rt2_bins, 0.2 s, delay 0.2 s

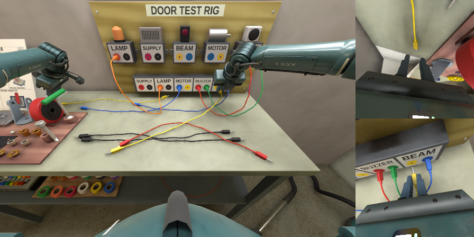R 638 -202 73, 58 -1 -81, -1 -100 0, 11. L 606 566 61, 6 57 -82, -100 -1 -8, 27. Base. Head 0 40. Camera 114 0 334, 77 0 -64, 0 -100 0

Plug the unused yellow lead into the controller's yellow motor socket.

0 132 128 128 128 128 128 254 130 128 115 128 134 118 192 128 128 128 128 128
